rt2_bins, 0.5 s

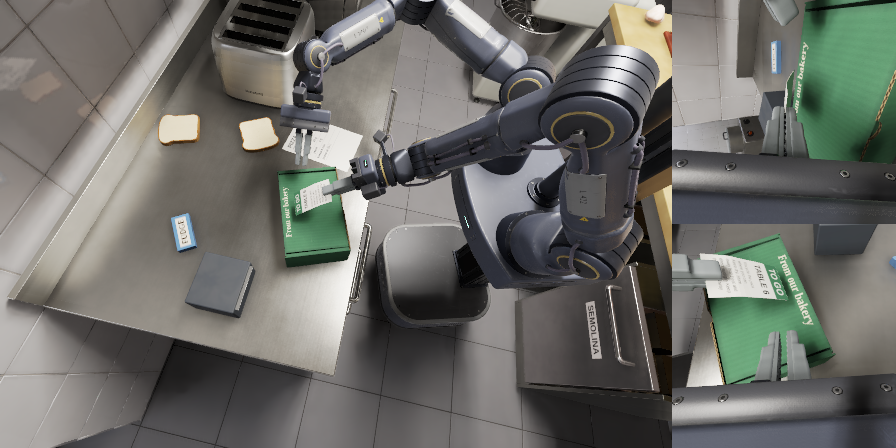R 605 -79 146, 13 70 -70, 98 -18 0, 6. L 545 16 158, 90 7 -44, -44 -4 -90, 0. Base. Camera 597 381 783, -9 -41 -91, -100 6 7

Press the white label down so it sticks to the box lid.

0 128 129 128 128 128 128 237 128 129 127 128 128 128 255 128 128 128
